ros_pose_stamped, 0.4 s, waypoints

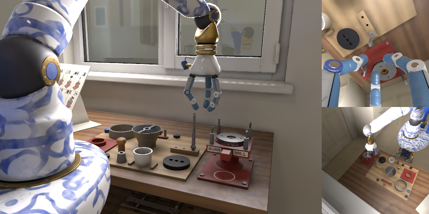R 517 -180 176, 0 0 -100, 52 -85 0, 32, tips 0 -23 146, 21 13 147, -21 12 147. Camera -244 -387 352, 89 41 -23, 42 -91 0
pose: {position: {x: 0.5174, y: -0.1801, z: 0.1760}, orientation: {x: 0.963, y: 0.270, z: 0.001, w: 0.001}}
gripper: {position: 0.0322}
thumb: {thumb_x: 0.0000, thumb_y: -0.0233, thumb_z: 0.1464}
index: {index_x: 0.0212, index_y: 0.0125, index_z: 0.1470}
middle: {middle_x: -0.0211, middle_y: 0.0123, middle_z: 0.1469}

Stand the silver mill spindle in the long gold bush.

pose: {position: {x: 0.5214, y: -0.1508, z: 0.1765}, orientation: {x: 0.963, y: 0.270, z: 0.000, w: -0.001}}
gripper: {position: 0.0076}
thumb: {thumb_x: 0.0000, thumb_y: -0.0109, thumb_z: 0.1414}
index: {index_x: 0.0038, index_y: 0.0020, index_z: 0.1394}
middle: {middle_x: -0.0048, middle_y: 0.0028, middle_z: 0.1393}
